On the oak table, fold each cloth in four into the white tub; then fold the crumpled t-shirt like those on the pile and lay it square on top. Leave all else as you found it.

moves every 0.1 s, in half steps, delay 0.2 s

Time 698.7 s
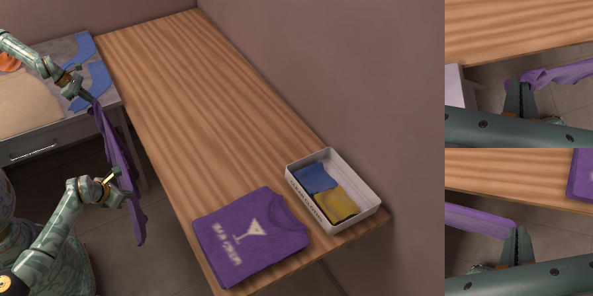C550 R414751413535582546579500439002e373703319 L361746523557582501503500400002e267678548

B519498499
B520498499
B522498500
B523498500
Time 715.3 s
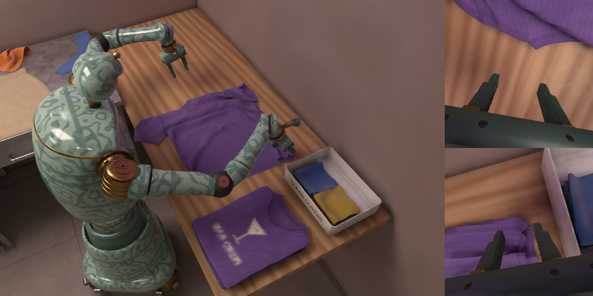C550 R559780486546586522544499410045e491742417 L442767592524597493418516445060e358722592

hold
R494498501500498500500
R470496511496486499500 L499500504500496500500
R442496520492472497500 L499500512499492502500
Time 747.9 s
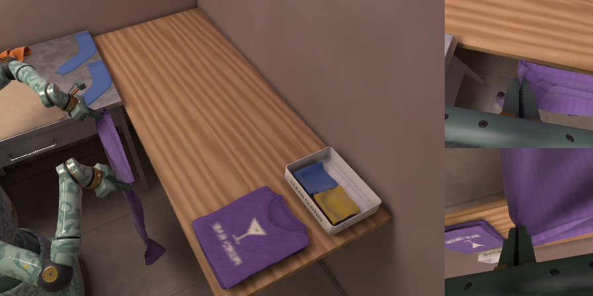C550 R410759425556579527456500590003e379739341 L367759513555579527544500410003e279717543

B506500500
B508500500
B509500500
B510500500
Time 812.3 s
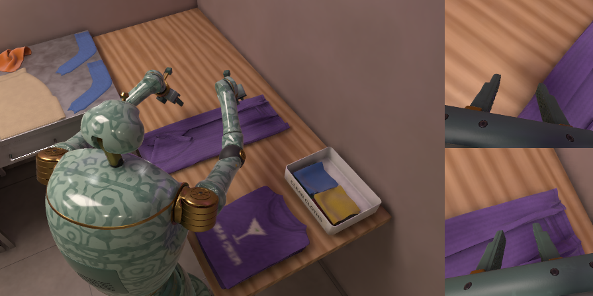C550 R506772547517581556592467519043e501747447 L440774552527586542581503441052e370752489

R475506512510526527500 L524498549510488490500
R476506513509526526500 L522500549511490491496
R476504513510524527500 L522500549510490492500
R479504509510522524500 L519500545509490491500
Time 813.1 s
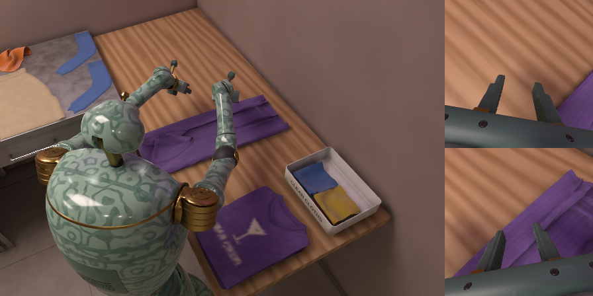C550 R497775552508579561599501486043e495749448 L448775570529579554588500453044e382745489

hold
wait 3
R500498497
hold
R498498499
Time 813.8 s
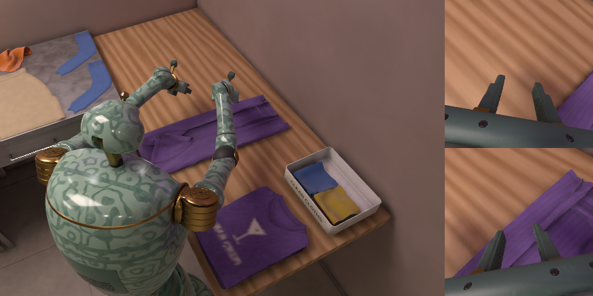C550 R497775552508579561599500486043e495749448 L448775570530578555588500453044e382745489

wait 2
B500501498
B502505493
B504511486
B507518478
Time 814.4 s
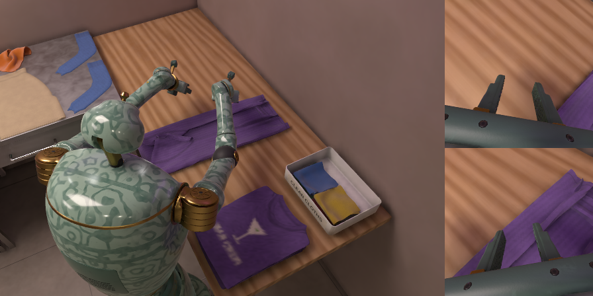C550 R497775552508579561599500486043e495749448 L448775570530578555588500453044e382745490

B509524471
L500498500 B512529464
B514534458
B516539452
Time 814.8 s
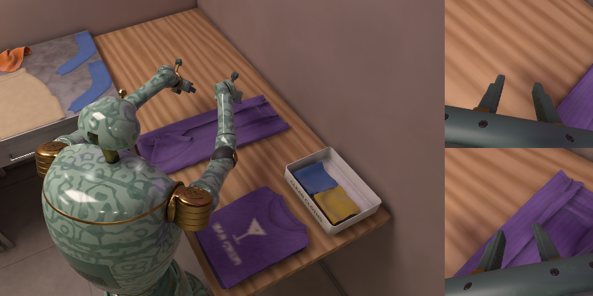C550 R502775551512579561598500480043e494749448 L454775573533578553585500447044e383745496

B518543447
B519545443
B520548439
B522550437
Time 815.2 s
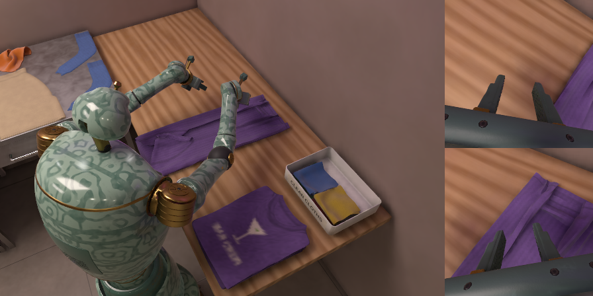C550 R513775549520579558594500467043e490749448 L468775577540578548577500436044e388745511

B522551436
B522552435
B522551437
B522550437
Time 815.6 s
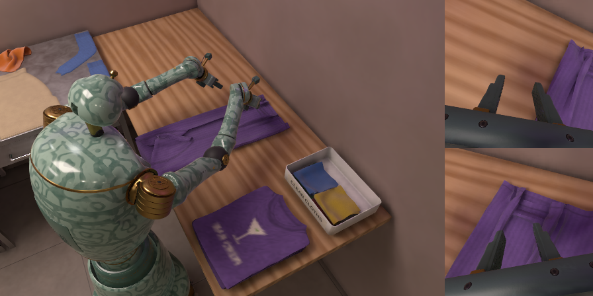C550 R525775544529579555588500452043e486749448 L485775579547578541566500425044e397745529

B520548440
B518545445
B517541449
B516537454
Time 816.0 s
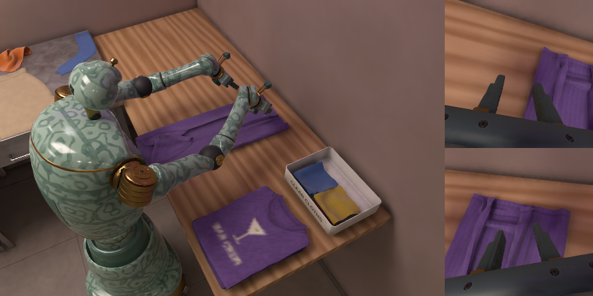C550 R539775536540579547576500435043e482749449 L508775578554578530549500413044e409745545

B514533459
B511529465
B508522473
B506516480
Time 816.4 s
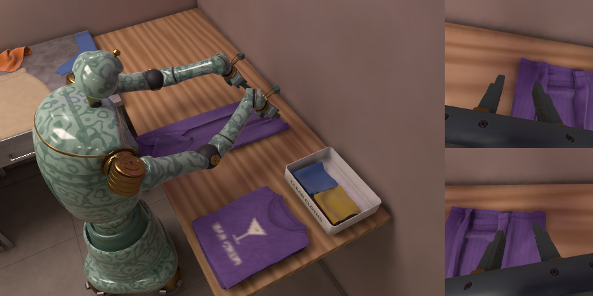C550 R548775529546579541566500425043e479749451 L522775575558578522536500407044e420745556

B504510487
hold
hold
hold
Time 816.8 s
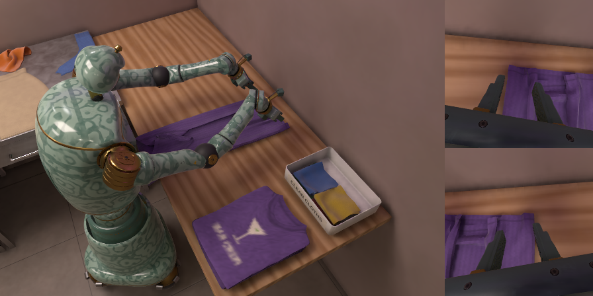C550 R551775525549579538562500421043e477749452 L529775572559578519530500405044e425745560

hold
R502502501 L502502501
R513522502501500498500 L510522507
R525544506 L521544512501500498500
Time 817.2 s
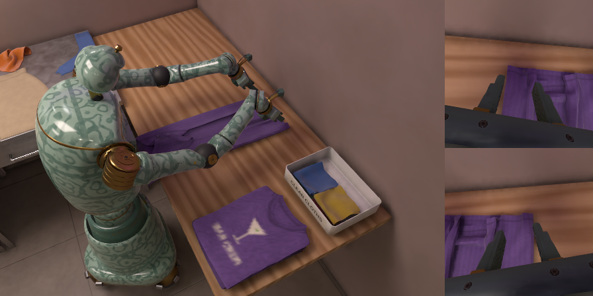C550 R551775525549579538561500421043e477749452 L529775572559578519530500405044e425745560

R533558509501500498500 L529556515
R530556509501500496500 L527554517502498497500
R519542504 L516542511
R506528502 L505528503
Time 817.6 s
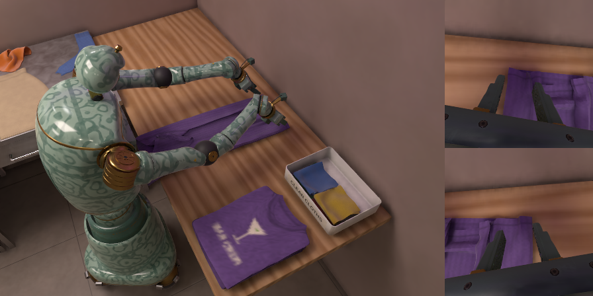C550 R556783526549578539561500421043e478746454 L533783575560578519530500405044e428743556

R502520501 L502522501
R500522503 L502522501
R500520503 L503520500
R500518500 L502518501
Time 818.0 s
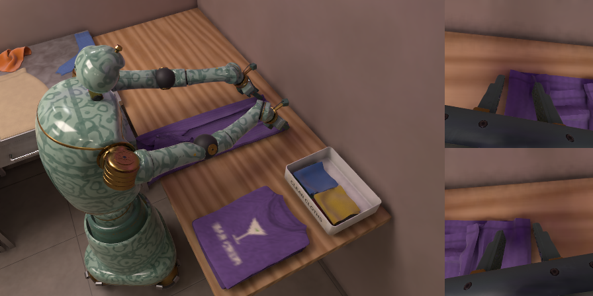C550 R558791527550577539561499421043e477742457 L535791576560577520531500405044e431741551

R500512497 L500512500
hold
hold
R500502500
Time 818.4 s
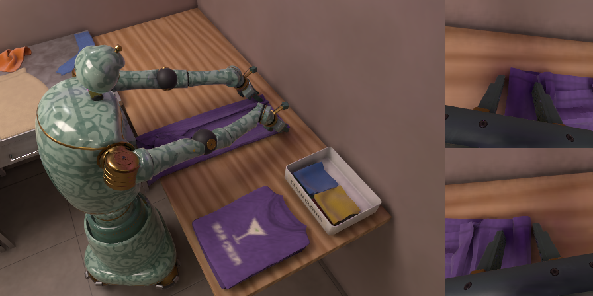C550 R559794527550577539561500421043e477739459 L536795576560577520531500405044e434738547

hold
hold
hold
hold
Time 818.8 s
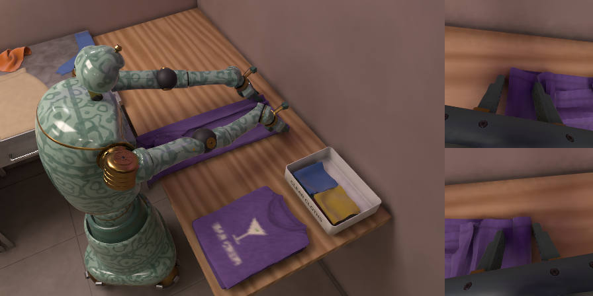C550 R559794527550577539561500421043e476738460 L535795576560577520531500405044e434738547

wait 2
R497502500500500500494 L500502497500500500494
R496502502500500500488 L501502496500500500488
R496502502 L501502496
R496502502499500502492 L501500496500500500491
R495502504 L501500496
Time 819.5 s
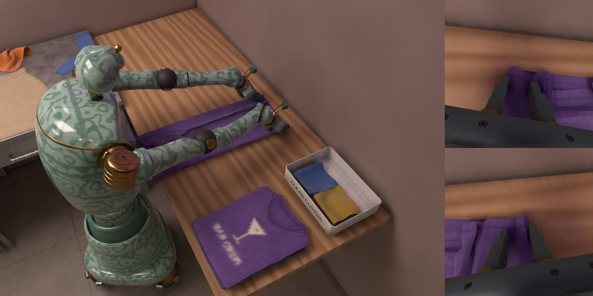C550 R558794528550577539562500421031e476739460 L536795576561577520531500405032e434738547

R495502504500500500494 L501502496502500501495
R495500504 L500502493
R497502500498502499494 L500500493500500500493
R496502502 L500500497
